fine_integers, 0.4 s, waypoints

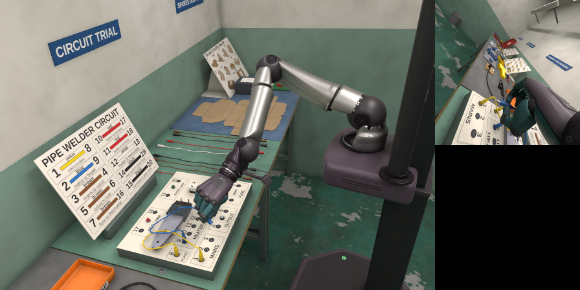R 380 482 920, 29 38 -88, -3 92 39, 0, tips 18 35 106, 19 55 108, 7 45 63, -10 43 57, -22 42 51. Base. Camera -59 1083 1591, 46 -73 -50, -86 -50 -7
37966,48243,91963,449,27899,5722,0,1844,3506,10628,1897,5489,10794,662,4498,6304,-972,4306,5670,-2180,4176,5148,0,0,0

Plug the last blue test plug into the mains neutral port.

38703,49214,91604,-2669,25132,7152,38,1850,4259,10225,1966,4839,10451,661,4535,6245,-1023,4309,5620,-2176,4162,5066,5,-13,0
